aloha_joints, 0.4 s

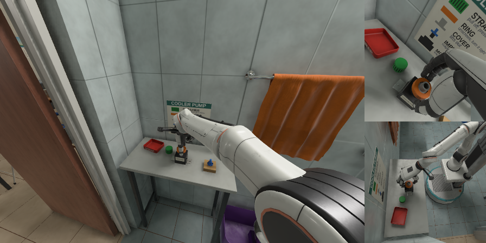R joints -30 5 100 -33 48 22, 602 281 98, 0 1 -100, 99 13 0, 64, tips 21 23 177, 34 109 178, 9 108 178, -14 57 93, -31 56 84. Torso joints 311. Camera 31 174 586, 87 16 -46, 18 -98 0
[-0.528, 0.088, 1.750, -0.574, 0.840, 0.380, 0.47, 0.021, 0.023, 0.177, 0.034, 0.109, 0.178, 0.009, 0.108, 0.178, -0.014, 0.057, 0.093, -0.031, 0.056, 0.084, 0.311]

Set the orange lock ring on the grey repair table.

[-0.528, 0.086, 1.747, -0.574, 0.846, 0.375, 0.28, 0.021, 0.032, 0.177, 0.034, 0.103, 0.177, 0.008, 0.101, 0.177, -0.014, 0.057, 0.093, -0.030, 0.056, 0.084, 0.311]
